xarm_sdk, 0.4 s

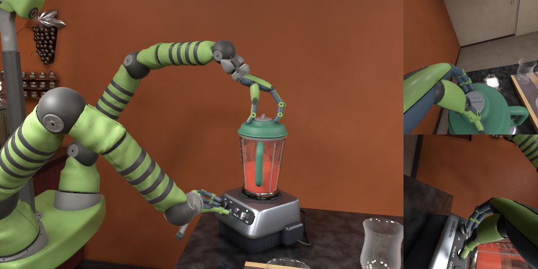R 643 34 136, 65 66 -37, -65 74 16, 49, tips 15 9 146, 23 73 144, 6 72 144. L 753 137 399, 12 -24 -96, -96 -29 -4, 73, tips 16 4 144, 23 -83 144, 7 -84 142. Camera 819 -1052 619, -21 95 -22, 98 22 0
right.set_servo_cartesian([642.9, 34.3, 135.6, 156.4, 65.9, -160.5])
right.set_gripper_position(350)
right.move_thumb(15.0, 8.7, 146.2)
right.move_index(22.8, 72.6, 143.9)
right.move_middle(6.2, 72.1, 143.9)
left.set_servo_cartesian([752.7, 137.1, 398.8, -177.4, -15.4, -73.9])
left.set_gripper_position(522)
left.move_thumb(16.3, 3.9, 144.3)
left.move_index(23.5, -83.1, 143.8)
left.move_middle(7.0, -84.2, 142.3)

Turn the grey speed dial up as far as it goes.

right.set_servo_cartesian([628.2, 69.0, 127.4, 143.9, 62.2, -174.6])
right.set_gripper_position(352)
right.move_thumb(15.2, 9.2, 145.5)
right.move_index(22.7, 73.0, 144.3)
right.move_middle(6.1, 71.9, 143.4)
left.set_servo_cartesian([751.1, 136.7, 387.2, -178.5, -14.9, -73.5])
left.set_gripper_position(414)
left.move_thumb(15.4, -0.3, 145.4)
left.move_index(22.6, -77.2, 143.0)
left.move_middle(6.2, -80.1, 143.0)
